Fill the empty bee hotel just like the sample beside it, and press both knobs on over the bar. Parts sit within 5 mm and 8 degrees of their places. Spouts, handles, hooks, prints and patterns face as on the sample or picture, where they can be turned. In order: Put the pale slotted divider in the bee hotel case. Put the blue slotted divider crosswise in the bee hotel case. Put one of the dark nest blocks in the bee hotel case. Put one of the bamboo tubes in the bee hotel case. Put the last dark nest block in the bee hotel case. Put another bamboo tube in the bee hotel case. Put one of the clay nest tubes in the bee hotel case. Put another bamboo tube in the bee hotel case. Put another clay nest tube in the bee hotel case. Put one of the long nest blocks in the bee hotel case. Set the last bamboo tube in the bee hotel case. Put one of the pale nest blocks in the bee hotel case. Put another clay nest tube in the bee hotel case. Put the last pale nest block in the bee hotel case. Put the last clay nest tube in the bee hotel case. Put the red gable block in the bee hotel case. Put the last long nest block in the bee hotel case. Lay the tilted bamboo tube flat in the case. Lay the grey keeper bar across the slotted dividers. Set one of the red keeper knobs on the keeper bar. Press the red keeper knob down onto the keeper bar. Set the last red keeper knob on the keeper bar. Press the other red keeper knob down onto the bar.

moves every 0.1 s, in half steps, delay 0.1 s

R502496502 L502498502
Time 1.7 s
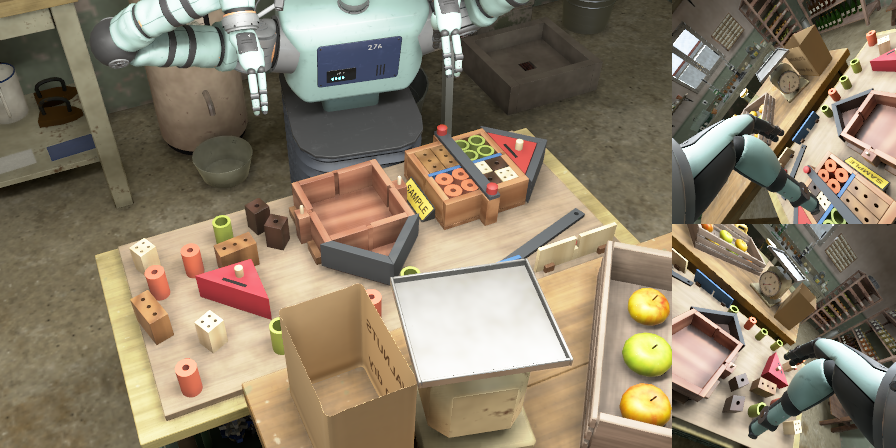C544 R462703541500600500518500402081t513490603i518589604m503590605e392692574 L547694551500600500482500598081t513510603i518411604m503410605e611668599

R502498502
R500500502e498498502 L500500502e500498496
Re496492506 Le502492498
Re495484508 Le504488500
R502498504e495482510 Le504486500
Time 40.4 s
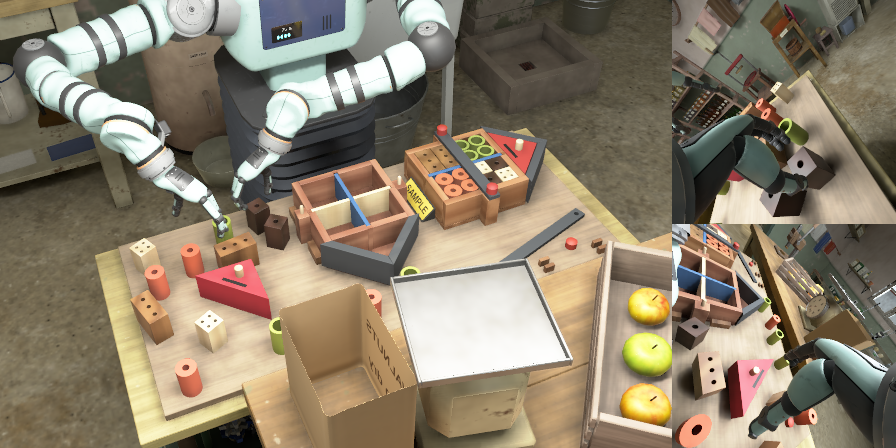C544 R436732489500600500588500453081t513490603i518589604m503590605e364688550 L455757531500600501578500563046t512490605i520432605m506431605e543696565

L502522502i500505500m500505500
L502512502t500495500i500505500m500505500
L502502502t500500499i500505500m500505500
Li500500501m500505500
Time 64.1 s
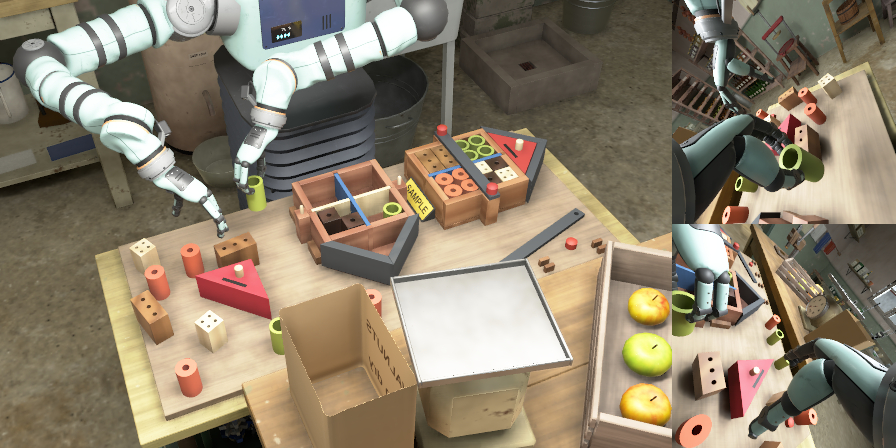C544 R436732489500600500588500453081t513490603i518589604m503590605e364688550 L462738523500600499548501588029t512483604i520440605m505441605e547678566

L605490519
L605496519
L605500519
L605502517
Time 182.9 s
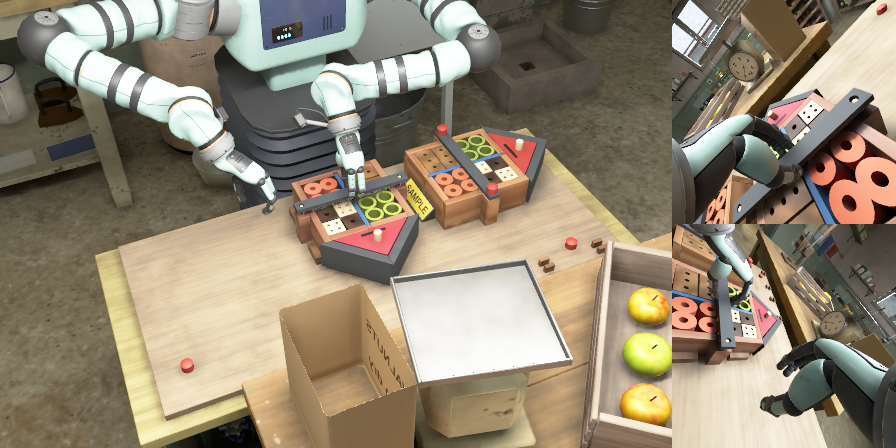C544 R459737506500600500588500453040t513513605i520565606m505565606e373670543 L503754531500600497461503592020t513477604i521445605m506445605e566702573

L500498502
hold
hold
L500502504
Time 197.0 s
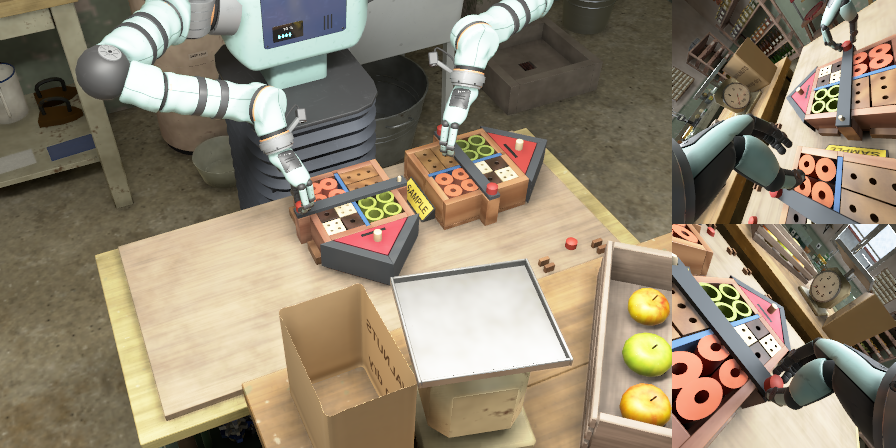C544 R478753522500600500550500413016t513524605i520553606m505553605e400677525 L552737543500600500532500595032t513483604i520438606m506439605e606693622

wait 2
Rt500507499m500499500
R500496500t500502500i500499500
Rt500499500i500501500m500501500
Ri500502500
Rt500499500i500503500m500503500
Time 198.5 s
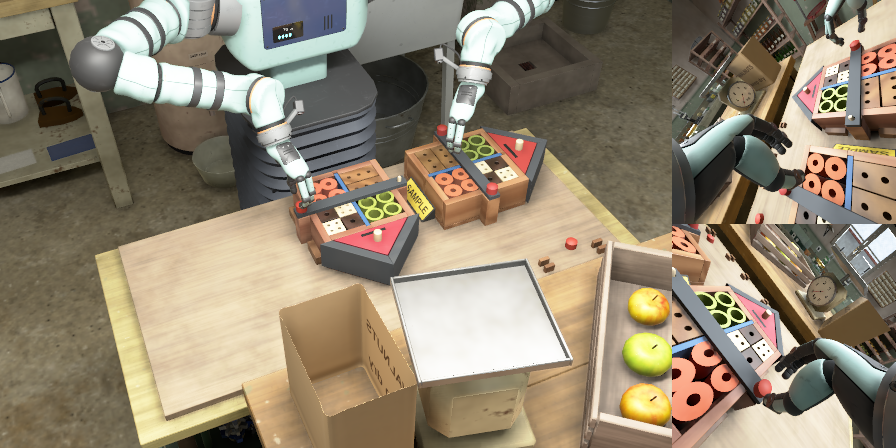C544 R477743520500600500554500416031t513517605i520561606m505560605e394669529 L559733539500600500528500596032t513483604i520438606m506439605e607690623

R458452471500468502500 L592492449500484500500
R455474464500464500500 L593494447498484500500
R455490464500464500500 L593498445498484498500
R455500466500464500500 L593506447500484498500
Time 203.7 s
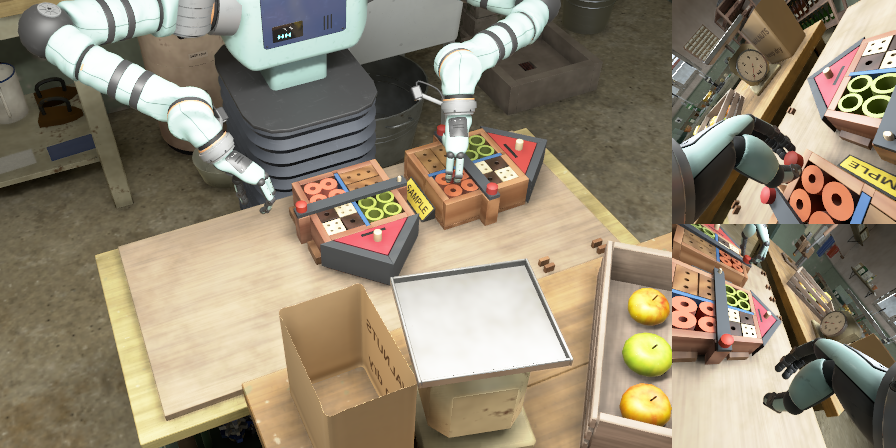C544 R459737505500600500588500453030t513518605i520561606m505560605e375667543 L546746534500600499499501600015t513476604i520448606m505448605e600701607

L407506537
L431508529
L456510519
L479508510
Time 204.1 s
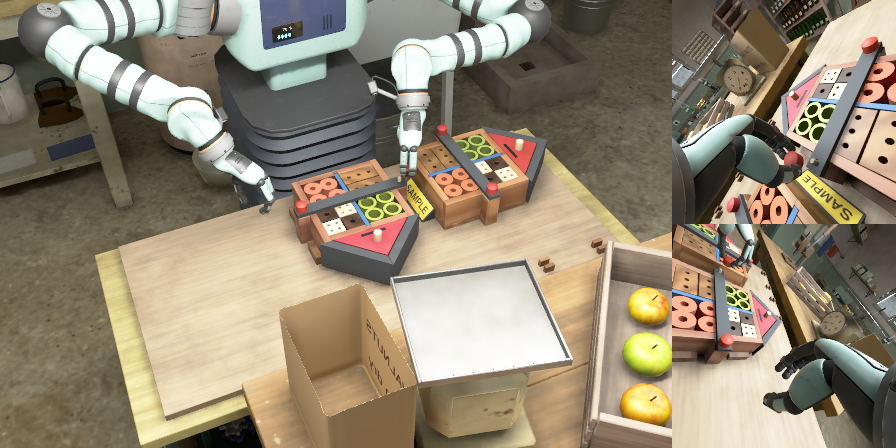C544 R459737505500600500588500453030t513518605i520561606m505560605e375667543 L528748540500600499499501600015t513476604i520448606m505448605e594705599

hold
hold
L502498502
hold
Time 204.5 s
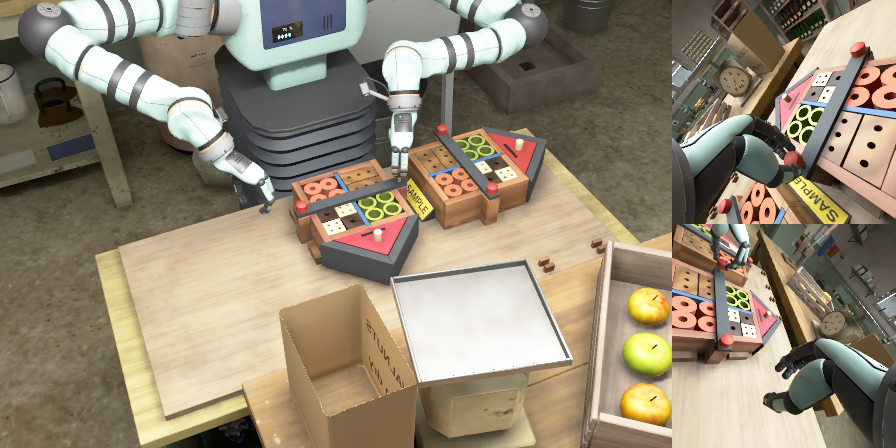C544 R459737505500600500588500453030t513518605i520561606m505560605e375667543 L527749541500600500499500600015t513476604i520448606m505448605e594706599

hold
hold
hold
L502498502
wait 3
L502500502500500504500
L502504502500500506500
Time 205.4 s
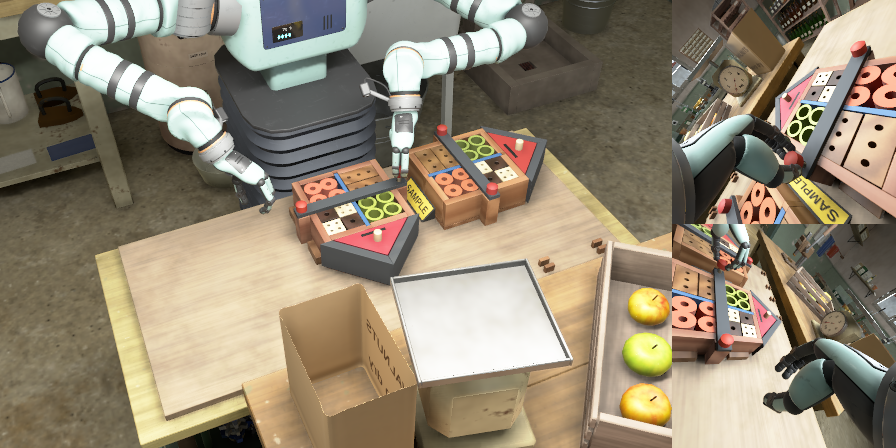C544 R459737505500600500588500453030t513518605i520561606m505560605e375667543 L527750541499600500499500600015t513476604i520448606m505448605e594706600

L502506502
L502508502
L500508504
L500504504
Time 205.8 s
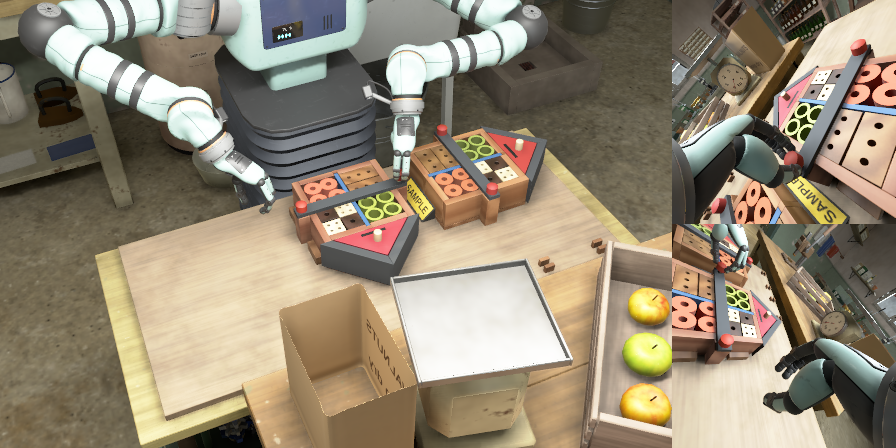C544 R459737505500600500588500453030t513518605i520561606m505560605e375667543 L527752541497600500499500600015t513476604i520448606m505448605e594708601

L500502502
hold
hold
hold
L500498502500500502500t501495499i499504499m500502499
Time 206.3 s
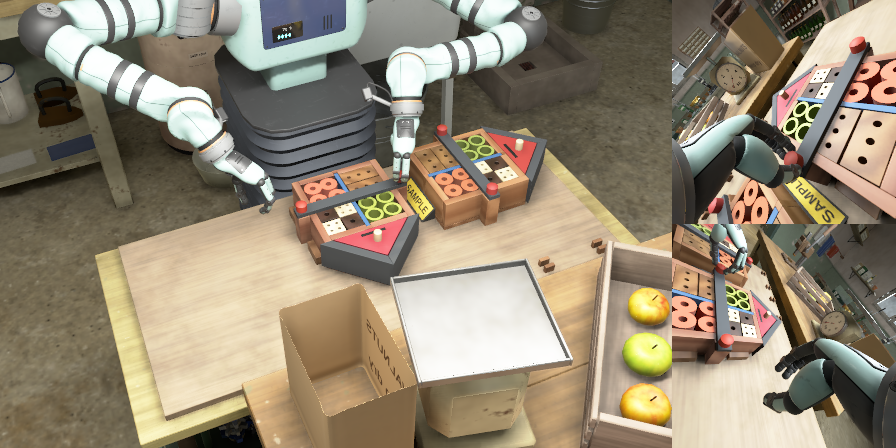C544 R459737505500600500588500453030t513518605i520561606m505560605e375667543 L527753541497600500499500600015t513476604i520448606m505448605e594708601

L500500502t500501500i500501500m500501500
Li500499500m500499500
Lt500501500i500498500m500498500
Lt500501500i500497500m500497500
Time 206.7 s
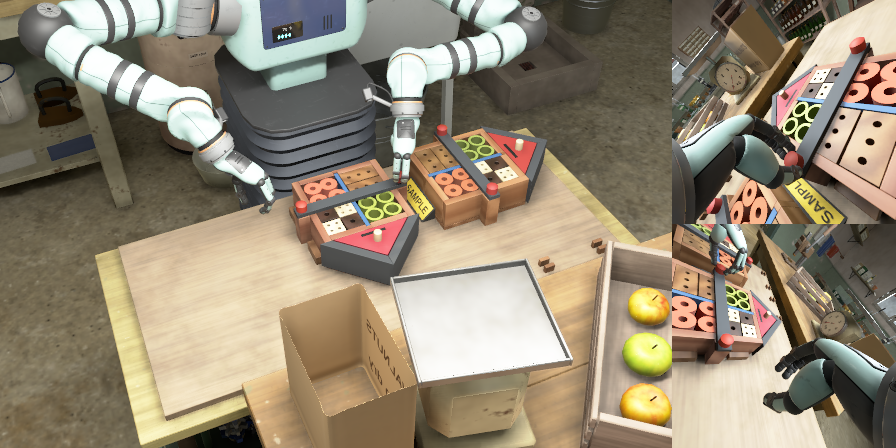C544 R459737505500600500588500453030t513518605i520561606m505560605e375667543 L527753541497600500499500600019t512478604i520447606m505447605e594709601

Lt500502500i500497500m500497500
Lt500505500i500493500m500494500
L500494502t500504500
L502484502500500498500t500502500m500496500
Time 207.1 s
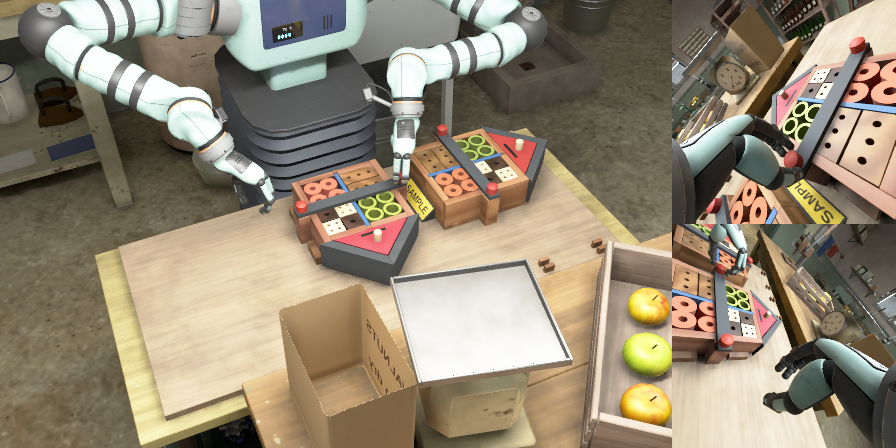C544 R459737505500600500588500453030t513518605i520561606m505560605e375667543 L527753541497600500499500600026t512481604i520442606m505442605e594709601

L502474500500500496500
L499474490500500496500
L498482480500500496500
L498494478
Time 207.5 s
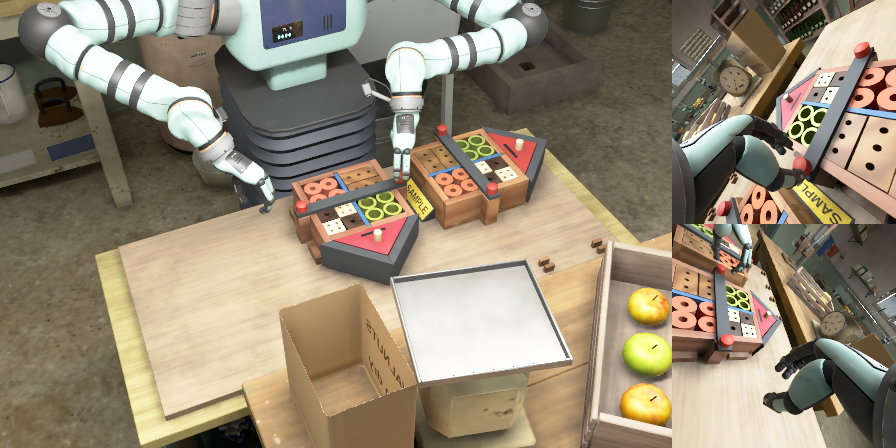C544 R459737505500600500588500453030t513518605i520561606m505560605e375667543 L527749539499600500499500600030t512482604i520439606m505439605e594706599

L499506484
L501510492
L500508500
L502510502
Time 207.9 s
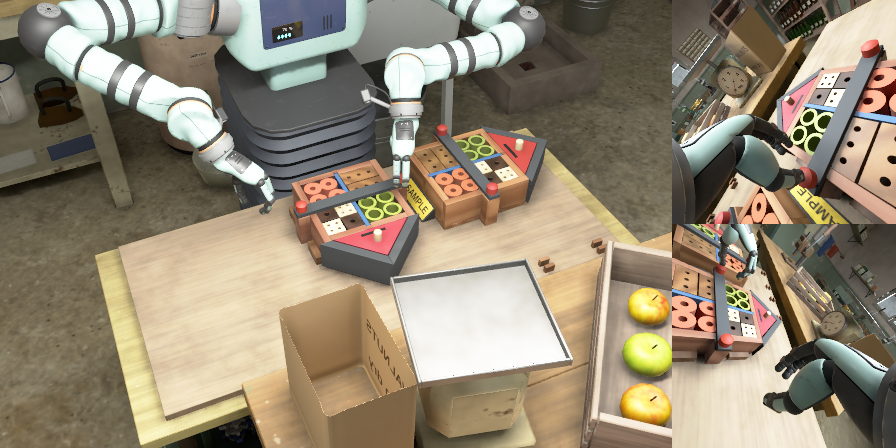C544 R459737505500600500588500453030t513518605i520561606m505560605e375667543 L527750536500600500499500600031t512482604i520439606m505439605e592706597

L502514502
L502518502
L502520502
L502522502
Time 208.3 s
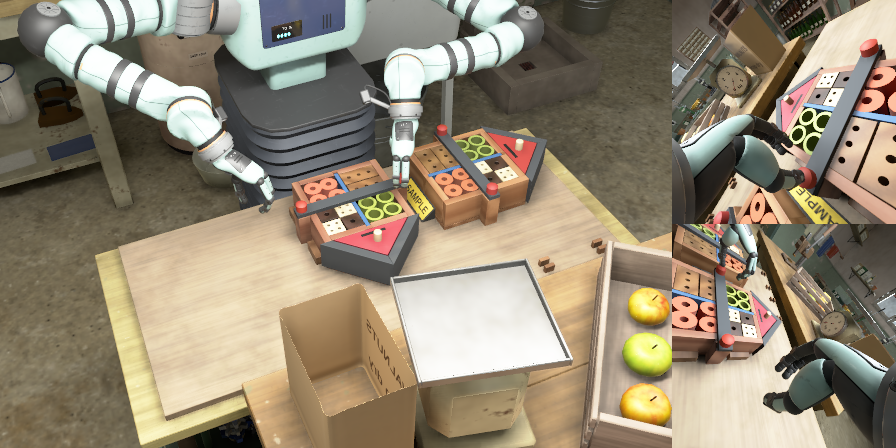C544 R458737506500600500588499453030t513518605i520561606m505560605e375667542 L527750536500600501499499600031t512483604i520439606m505439605e592707597

L504524502t501499501
L504524502t501498501
Lt502498501
L504516500
L504506502
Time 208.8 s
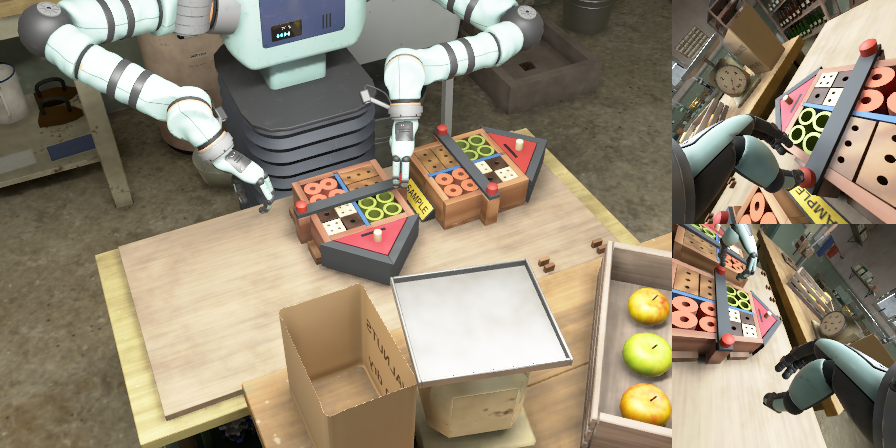C544 R458737506500600500588500453030t513518605i520561606m505560605e375667542 L527750536500600502500498600031t512482604i520439606m505439605e592707597

L502494504
L501484508
L500484522
L501490534t499497500i500505500m500503500
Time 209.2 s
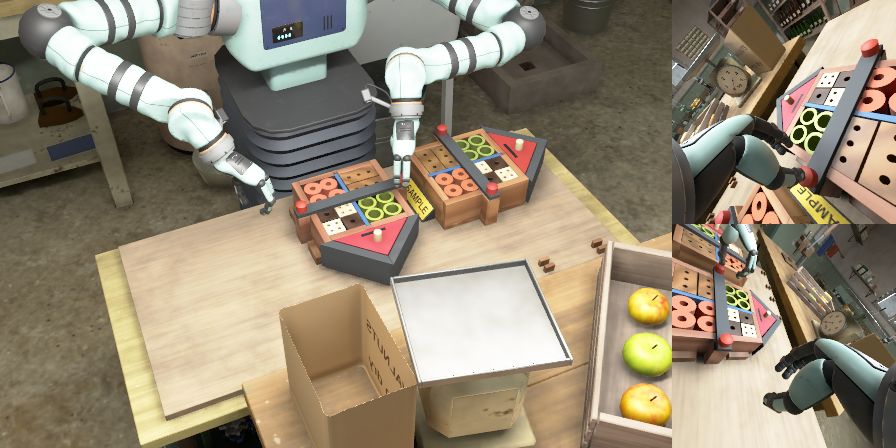C544 R459737505500600500588500453030t513518605i520561606m505560605e375667543 L527749536500600501499499600029t514481605i520439606m505439605e593705597

L502506528t499494500i500507500m500505500
L501518514i500507500m500505500
L502520504t500495500i500507500m500505500
L500518502t500495500i500507500m500505500
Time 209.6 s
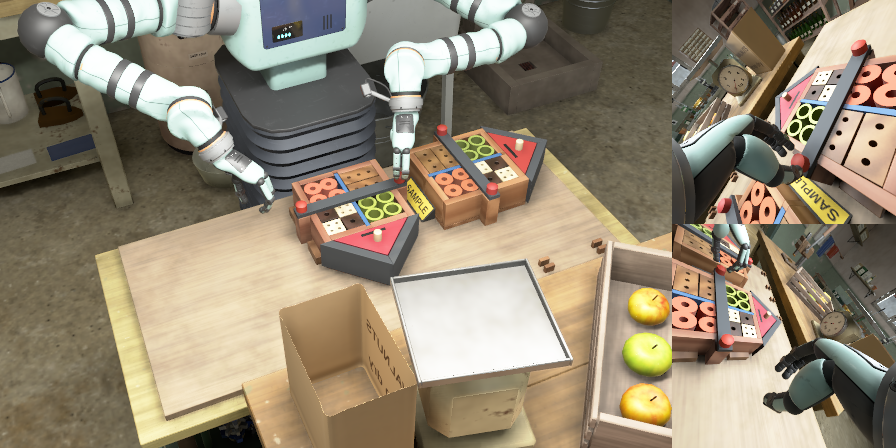C544 R459737506500600500588500453030t513518605i520561606m505560605e375667543 L527751541500600500499500600018t513476605i520446606m505444605e594708600

L500510502t500497500i500507500m500505500
Lt500499499i499502499m500505500
Lt501494498i498506498m500501499
Lt501492498m500501499
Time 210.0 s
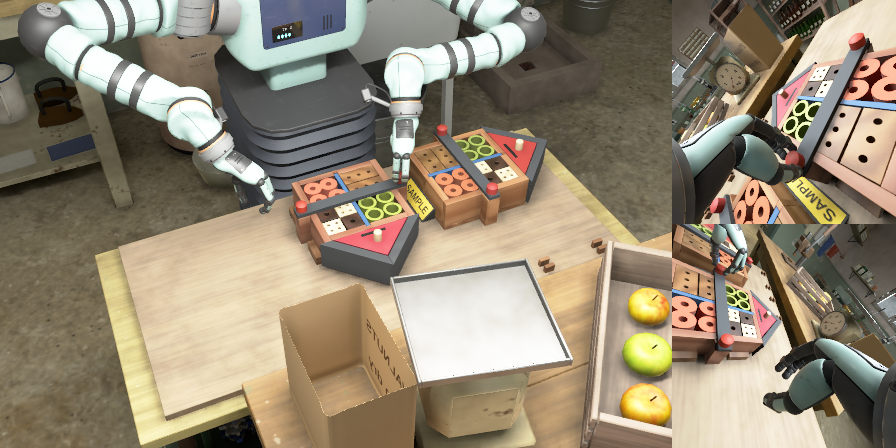C544 R459737505500600500588500453030t513518605i520561606m505560605e375667543 L527753541500600500499500600016t512477605i521448607m505448606e594708600

hold
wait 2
L500496502
L500494502
L502492502
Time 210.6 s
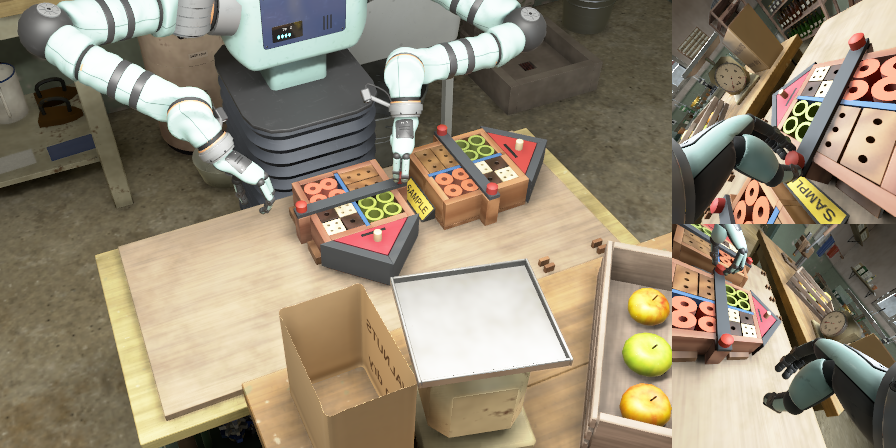C544 R459737505500600500588500453030t513518605i520561606m505560605e375667543 L527753541500600500499500600016t512476605i521448606m505448605e594708600

hold
hold
hold
hold
L500498502t501495499i499505499
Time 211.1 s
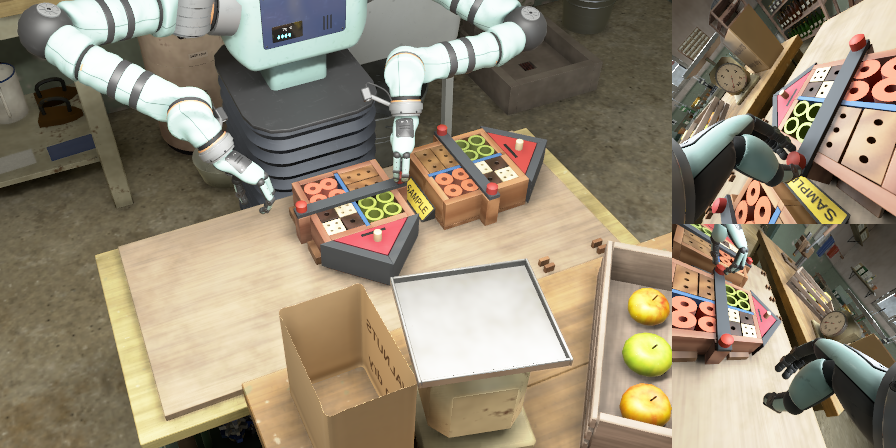C544 R459737505500600500588500453030t513518605i520561606m505560605e375667543 L527752541500600500499500600016t512476605i521448607m505448605e594708600

Lt500498500i500502500m500501500
Lt500501500i500499500m500499500
Lt500501500i500498500m500498500
Lt500502500i500498500m500497500
Lt500503500i500497500m500497500
Lt501506499i499494499m500494500
L500486504i499492499m500494500
L502470504t501497500i499499499m500501500
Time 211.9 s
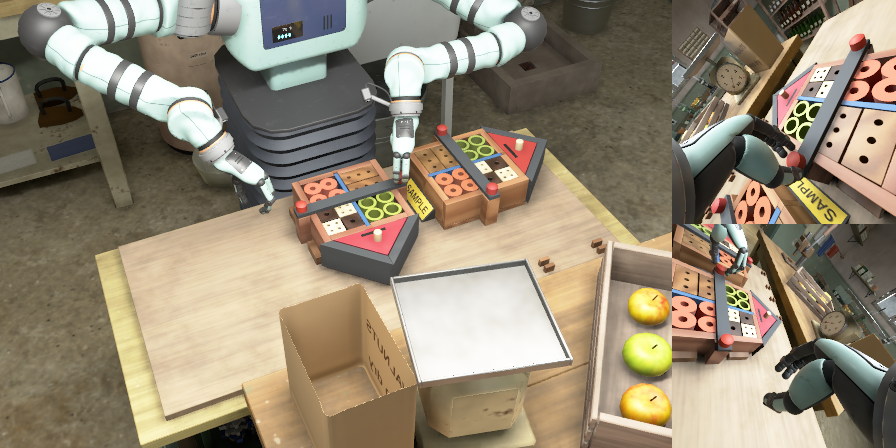C544 R459737505500600500588500453030t513518605i520561606m505560605e375667543 L527752541500600500499500600026t512481605i520443606m505442605e594707600

L510446503500504500500t500501500i500497499m500497500
L522422504500508500500t500506500i500493499m500492500
L544426506500516500500t500513500i500487500m500485500
L568446507500526500500t500517500i500483500m500483500
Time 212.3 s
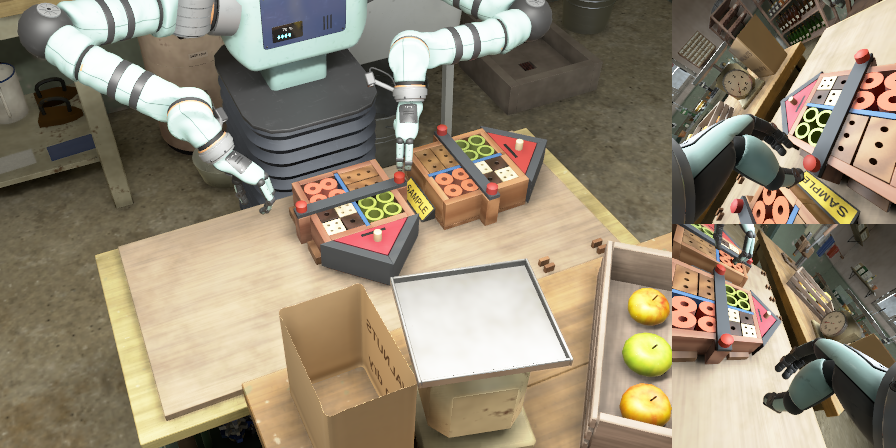C544 R459737505500600500588500453030t513518605i520561606m505560605e375667543 L531739541500600500504500600036t512485605i520436605m505436605e598697604

L586472509500532500500t500515500i500486500m500486500
L588494509500534500500
L568508507500526500500
L540514505498516500500
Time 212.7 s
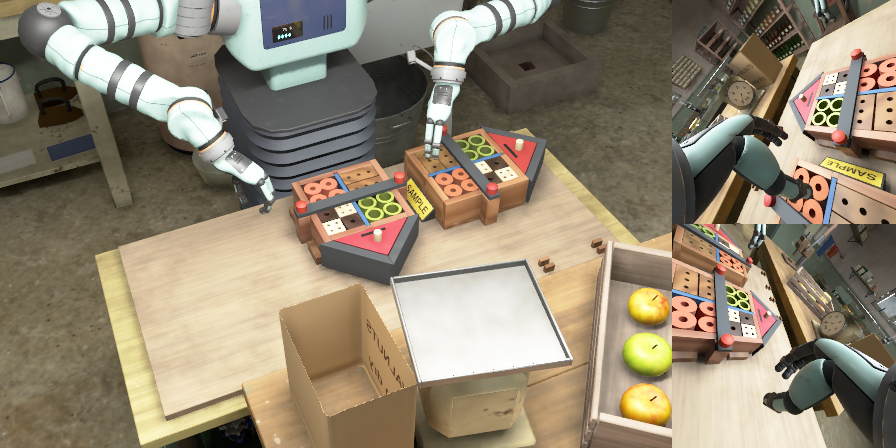C544 R459737506500600500588500453030t513518605i520561606m505560605e375667543 L548735543500600500527500596068t512501605i520420605m505420606e606694620

L516510503
L504504500500502498500
hold
hold
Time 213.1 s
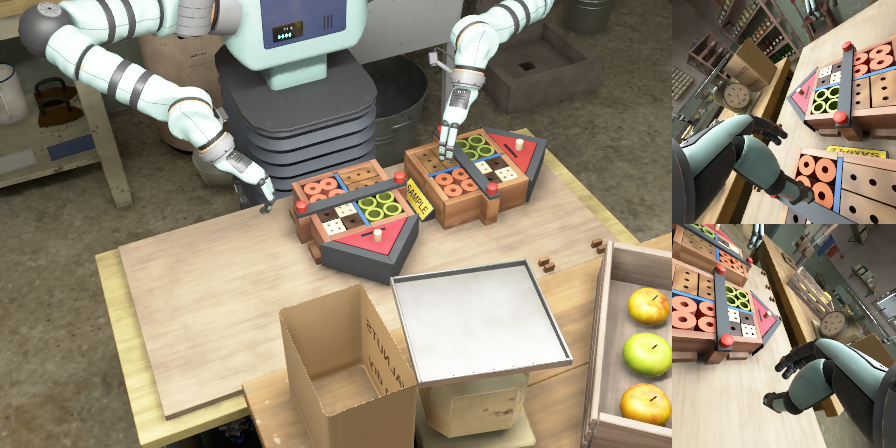C544 R459737505500600500588500453030t513518605i520561606m505560605e375667543 L552737543500600500532500595069t512502605i520420605m505420605e606695623

L500496504
hold
hold
hold
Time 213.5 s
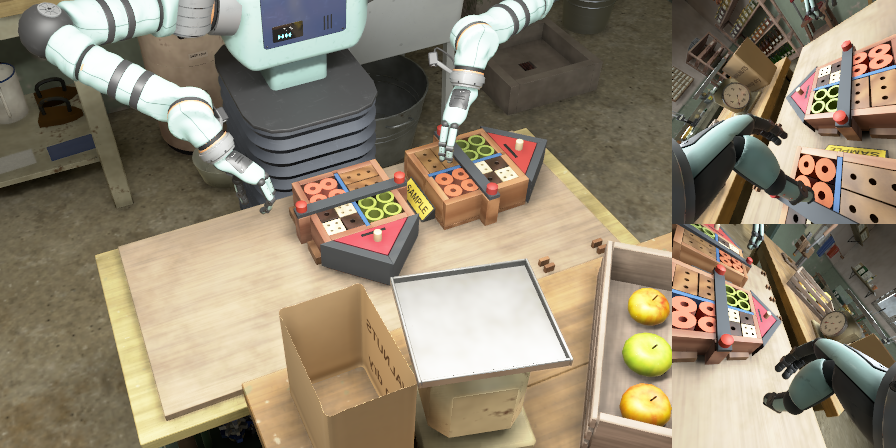C544 R459737505500600500588500453030t513518605i520561606m505560605e375667543 L552737543500600500532500595069t512502605i520420605m505420605e606694623

hold
hold
hold
hold
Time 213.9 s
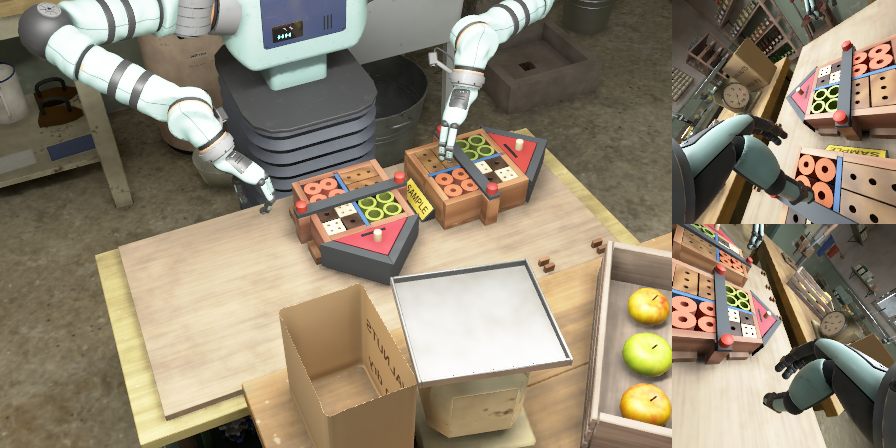C544 R459737505500600500588500453030t513518605i520561606m505560605e375667543 L552737543500600500532500595069t512502605i520420605m505420605e606694622

hold
hold
hold
hold
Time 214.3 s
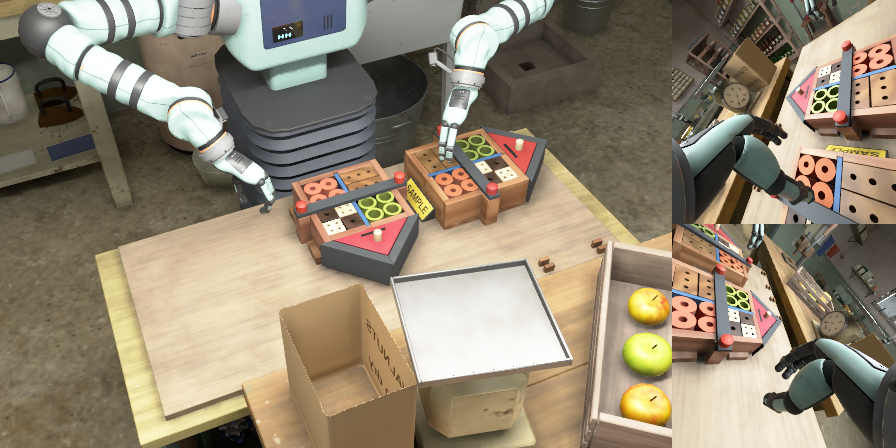C544 R459737505500600500588500453030t513518605i520561606m505560605e375667543 L552737543500600500532500595069t512502605i520420605m505420605e606694622

done
